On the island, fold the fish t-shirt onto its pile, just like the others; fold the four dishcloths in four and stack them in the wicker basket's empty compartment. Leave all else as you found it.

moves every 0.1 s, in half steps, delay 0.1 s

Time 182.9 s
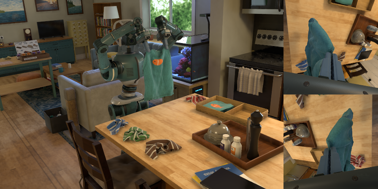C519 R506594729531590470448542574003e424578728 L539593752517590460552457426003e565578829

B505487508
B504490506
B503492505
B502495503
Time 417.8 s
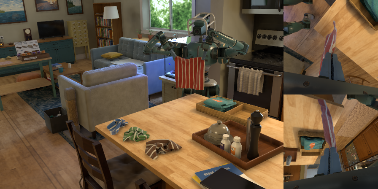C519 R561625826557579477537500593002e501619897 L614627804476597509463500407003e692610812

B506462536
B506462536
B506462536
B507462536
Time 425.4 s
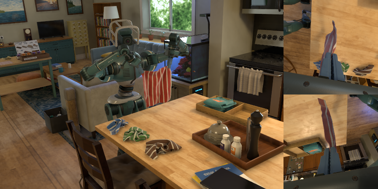C519 R494625717550579536442500581002e402619706 L542627750479597485558500419003e577609820

hold
hold
hold
hold
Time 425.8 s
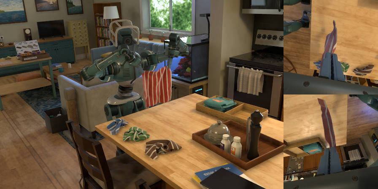C519 R494625717550579536442500581002e402619706 L542627750479597485558500419003e577609820

hold
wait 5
R488506513498500502500 L491506514502500498500
R478514525 L479512529503500495500
R473514528496498503500 L476514535505498493500
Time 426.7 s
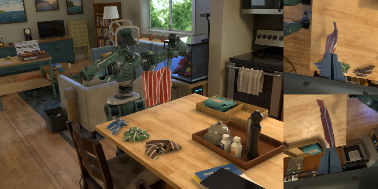C519 R492627720549580535442500582002e400620706 L539628753481597486558500418003e578610821

R473514528497498505500 L476512533505498493500
R475516527 L478514533505500495500
R477516527499500504500 L478514533505500495500
R475514527497498505500 L476514533505498493500
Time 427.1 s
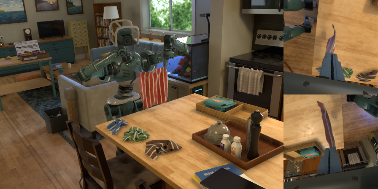C519 R486630726547582534442500581002e395621707 L534631761486598489559500419003e579610823

R475516527 L478514533505498493500
R478526525498500502500 L479524529505500495500e502496510
R482536522497500505500 L482534524504500497500
R484540522497500505500 L484540522504500497500
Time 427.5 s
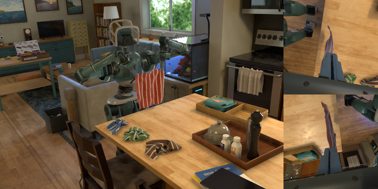C519 R481636732544584532441500581002e390623708 L529637767490599492559500419003e579609825

R485540519499500504500e479508506 L487540519504500497500
R497536505501500504500e488508502 L497536505504500499500
R508532488503500504500e502510498 L506534491
R515534481e507510496 L513534481503500504500
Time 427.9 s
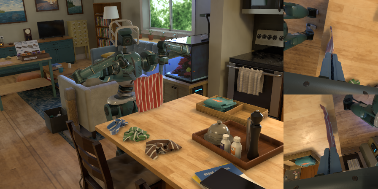C519 R480644733542585532441498581002e388625709 L529645768491599495559501419003e580613825

R517534480502500502500 L514532479503500504500
R518530476503500504500 L519530474502500502500
R522528469503500504500 L522530469504500501500
R526530464503500504500 L526530464
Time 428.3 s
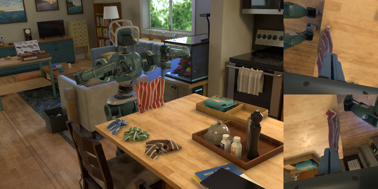C519 R485651728540585534441495581002e392628707 L533652763489599498559505419003e581617823

R526528464 L526530464502500502500
R526528466501500504500 L526528466502500502500
R526528466501500504500 L524528467502500502500
R526530464503500504500 L526528464502500502500
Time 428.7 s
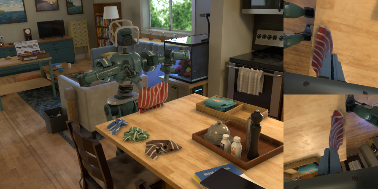C519 R490658720537586535441493581002e398630705 L538658755487599500559507419003e580621819

R526528464503500504500 L526530464503500504500
R526528466 L524528465e495508485
R526528466500500502500 L524528467502500502500
R526524466501500504500 L526526464
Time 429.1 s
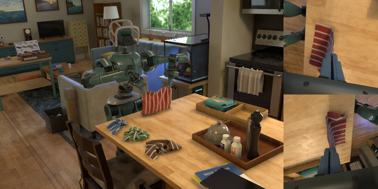C519 R496664712535586537441490580002e404633704 L544665747485599502558510419003e579624814

R528522464 L528524464502498502500
R528522464500500502500e534502495 L528522464
R528522464500500502500e536500497 L526522464
R528522464500500502500e536504497 L525524462500500500500
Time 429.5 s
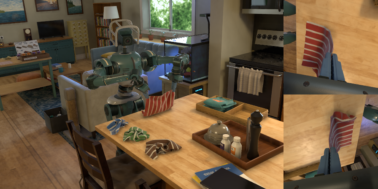C519 R502669704533587537441488580002e412634703 L550670739484599503559512420003e576626809

R527522462500500502500e538504499 L527524462
R527520462 L528522464502500502500
R528520464498500502500 L526522464
R528524464 L525524462502500500500
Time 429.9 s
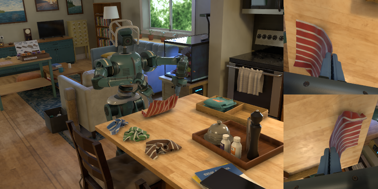C519 R508674696532587537441487580002e422635703 L556675731483598505559514420003e572629802

R526522466500500502500 L524522465
R515514481 L514514479500500500500
R503504495 L505504495
hold
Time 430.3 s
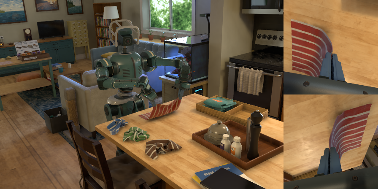C519 R511677691531587538441486580002e428636704 L560678726483598505558514420003e569630798

hold
hold
hold
R500498500
R497500505498500498500 L497500507498500498500
